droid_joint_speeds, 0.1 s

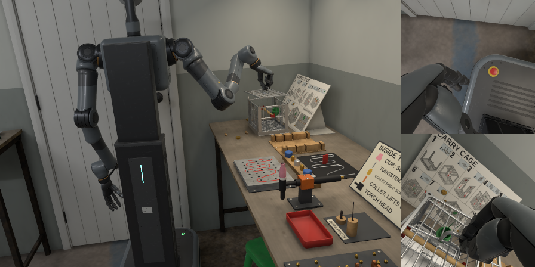R joints -18 32 37 121 8 -100 55, 295 -641 1073, 0 1 -100, 13 -99 0, 0, tips 16 41 123, 24 50 124, 6 49 124, -14 43 56. L joints -30 8 -16 63 26 -35 40, 71 200 540, -40 -64 -65, -47 -47 75, 96, tips 17 13 122, 29 -106 123, 6 -107 125, -18 -107 121. Torso joints 779. Base. Camera -1501 -318 1440, 95 3 -32, 1 -100 -7

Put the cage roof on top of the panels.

[0.26, 0.05, -0.16, -0.33, -0.25, -0.15, 0.39, 0.99, 0.000, 0.000, 0.000, 0.000, 0.000, 0.000, 0.000, 0.000, 0.000, 0.000, 0.000, 0.000, 0.00, 0.00, 0.00, 0.00, 0.00, 0.00, 0.00, 0.00, 0.000, 0.000, 0.000, 0.000, 0.000, 0.000, 0.000, 0.000, 0.000, 0.000, 0.000, 0.000, 0.000, 0.000, 0.000, 0.00]
